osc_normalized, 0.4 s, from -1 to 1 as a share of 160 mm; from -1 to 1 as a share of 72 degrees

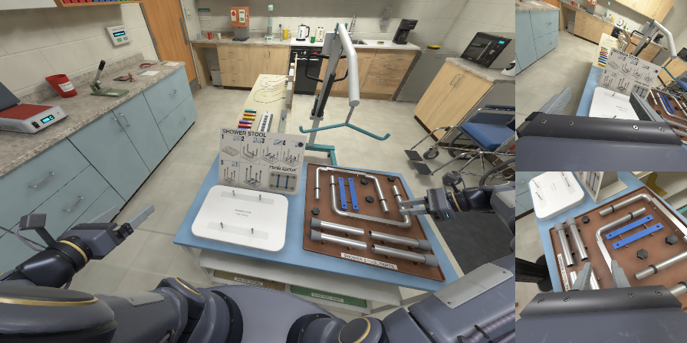R 500 -455 172, 20 65 -73, 92 -38 -9, 36. L 238 385 329, 94 -4 -34, 5 -97 25, 110. Base. Camera 51 13 728, 69 12 -71, 18 -98 0

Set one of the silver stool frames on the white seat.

[0.124, -0.111, -0.414, -0.041, -0.043, 0.194, 0.34, 0.002, -0.001, 0.000, 0.000, 0.000, 0.000, -1.00, 0.000, 0.000, 0.000]
